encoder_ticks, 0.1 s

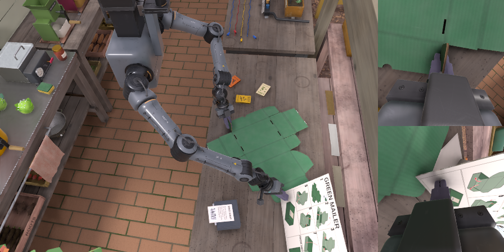R joints 67 48 -95 48 -17 -9 13, 731 -552 56, 72 -18 -67, 65 -17 74, 1. L joints 67 9 -99 88 -42 -28 89, 455 -143 25, 27 -46 -85, -89 -46 -3, 7. Torso joints 489. Base. Camera 439 -1006 1408, -13 52 -85, 99 10 -9
2815,2595,962,2591,1856,1948,2200,1,2806,2153,927,3046,1576,1726,3062,7,489,0,0,2048

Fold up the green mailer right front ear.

2812,2570,959,2554,1848,1959,2199,5,2794,2142,932,3065,1570,1698,3090,0,488,0,0,2048
